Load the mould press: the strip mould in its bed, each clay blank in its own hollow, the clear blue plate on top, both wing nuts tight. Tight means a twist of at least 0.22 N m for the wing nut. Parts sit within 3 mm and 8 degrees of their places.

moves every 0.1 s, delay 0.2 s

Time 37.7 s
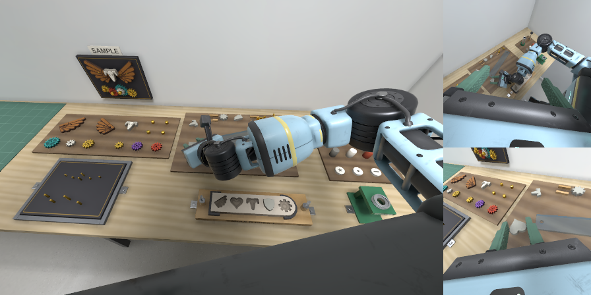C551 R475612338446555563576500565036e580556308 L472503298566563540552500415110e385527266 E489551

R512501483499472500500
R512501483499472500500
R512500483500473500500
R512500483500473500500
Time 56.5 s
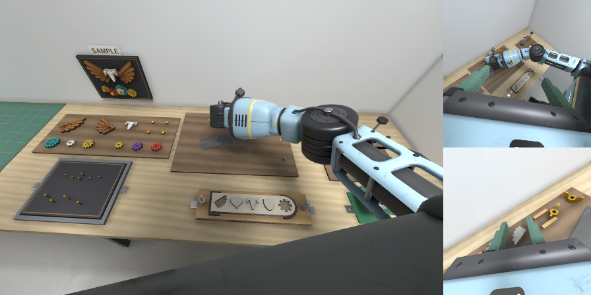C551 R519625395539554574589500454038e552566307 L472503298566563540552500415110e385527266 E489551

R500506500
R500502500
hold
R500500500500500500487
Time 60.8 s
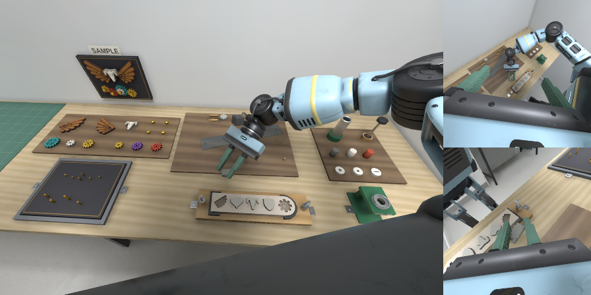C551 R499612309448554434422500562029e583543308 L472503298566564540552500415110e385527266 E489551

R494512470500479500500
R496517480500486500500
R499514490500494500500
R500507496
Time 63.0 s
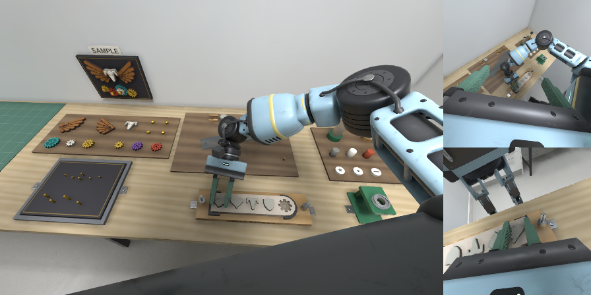C551 R496623291480554418403500524029e566549310 L472503298566563540552500415110e385527266 E489551

hold
R500501500500500500500
hold
hold
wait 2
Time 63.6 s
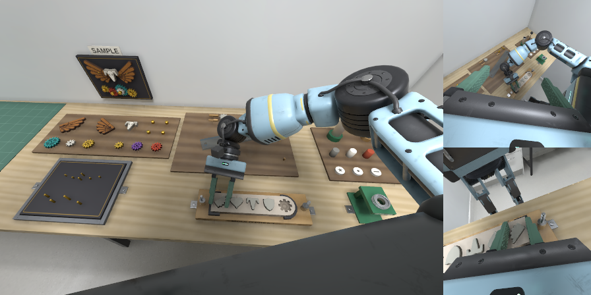C551 R496623291481554418403500523035e565550310 L472503298566563540552500415110e385527266 E489551

R500491500e501491500
R500480500e503485501
R500471500e508479500
R501469499e508479500
R500469500e508480499
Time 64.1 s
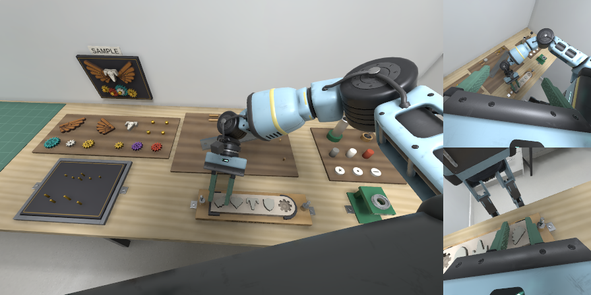C551 R496616291481554418403501523035e567544311 L472503298566563540552500415110e385527266 E489551

R500477500e505486499
R500486500
hold
hold
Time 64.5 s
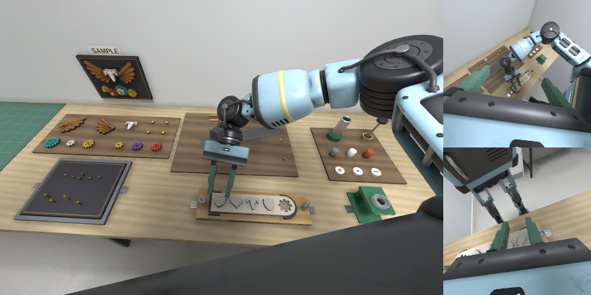C551 R496606291481555419403501523035e569538310 L472503298566563540552500415110e385527266 E489551

hold
R499500501
R498501502501501500500
R495503504503502499500e501503500
R492506507504504498500e499508501
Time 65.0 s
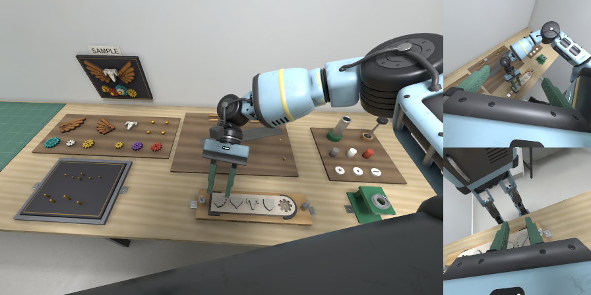C551 R496606292480555419403500524035e569538310 L472503298566563540552500415110e385527266 E489551

R488508510506506498500e500512501
R484508514508508497500e501512500
R480509519509511497500e500514500
R477509524509514497500e500517500
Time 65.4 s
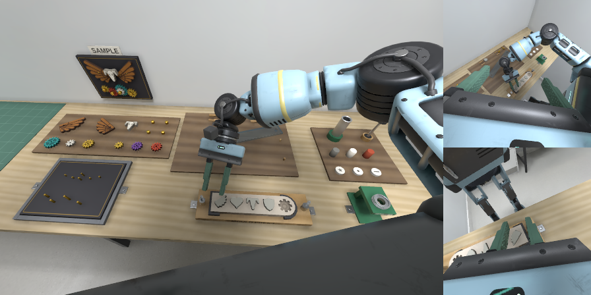C551 R491609296476563426405502532035e569542310 L472503298566563540552500415110e385527266 E489551

R475508529510517498500e501520499
R473506536511520499500e502521498
R473503542510524500500e502522498
R474502546508528501500e503525497
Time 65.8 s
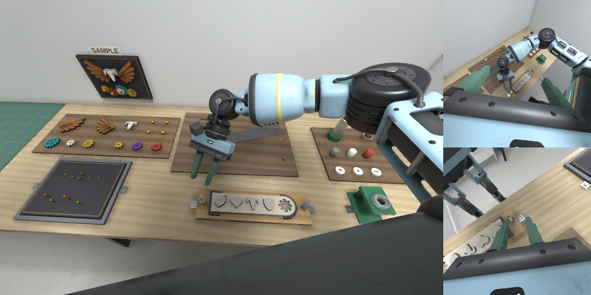C551 R480612309463573443416498554035e569550310 L472503298566563540552500415110e385527266 E489551

R477498553507531502500e504524496
R482496558506534504500e504525495
R488494562504535506500e505525494
R496492565503536507500e505525493
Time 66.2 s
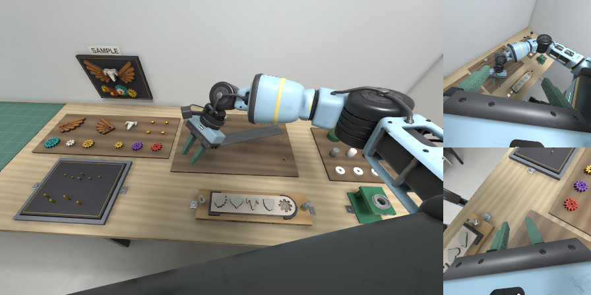C551 R471612327445577468442491581035e569557309 L472503297566563540552500415110e385526266 E489551

R505493565501537508500e506525492
R513493564500536509500e506523491
R521495562499535509500e506522491
R527498558498533510500e506521491
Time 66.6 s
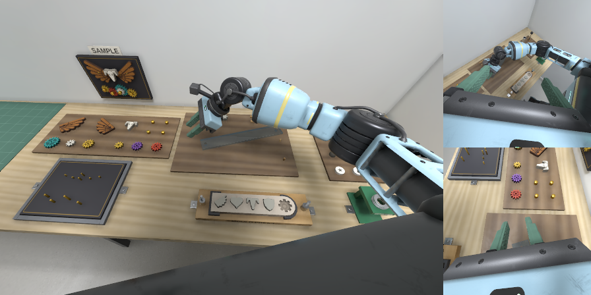C551 R472608358429570509499486599035e572571305 L472503298566563540552500415110e385527266 E489551

R531500551498530510500e506520491
R534501546499528509500e506517491
R533503539499524508500e505515492
R532503533499521507500e505513493
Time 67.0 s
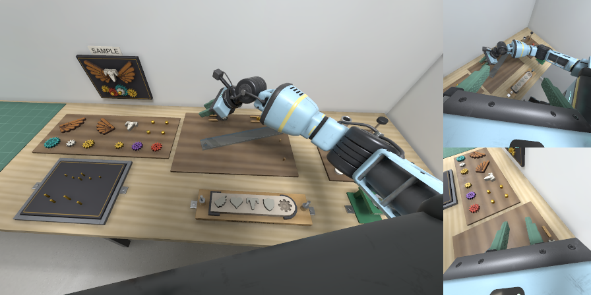C551 R485608381431561540544492589035e574579301 L472503298566563540552500415110e385527266 E489551

R528504525499517506500e504511494
R523503519499513505500e503508495
R516502512499508503500e502505497
R508502506500505502500
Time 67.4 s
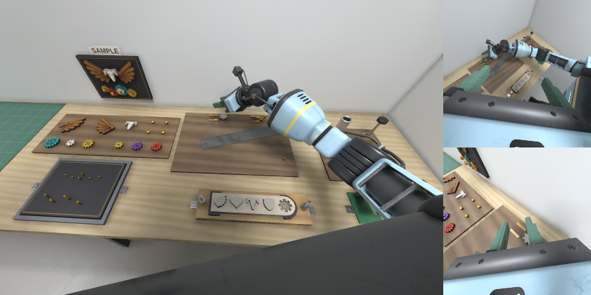C551 R497609393438555556566499575035e575583299 L472503298566563540552500415110e385527266 E489551

R503501502
hold
hold
hold
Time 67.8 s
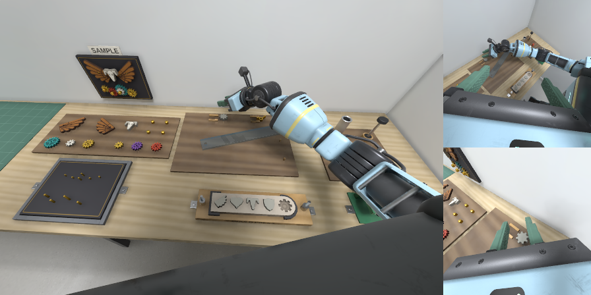C551 R499610394440554558570500572035e576584298 L472503297566563540552500415110e385527266 E489551

hold
R499501500500500500512
R499509499
R500518499
R500525499499499499500
R500527500
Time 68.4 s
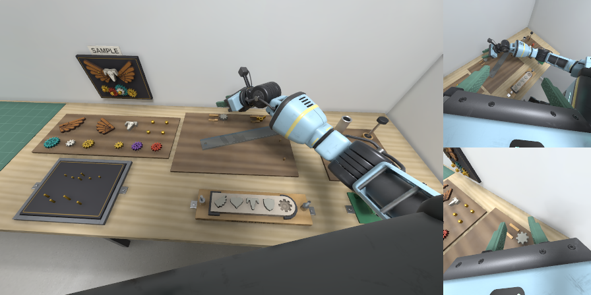C551 R499612394440554558570500572047e575586298 L472503298566563540552500415110e385527266 E489551

R500524499
R500518499
R501509500
R501504500
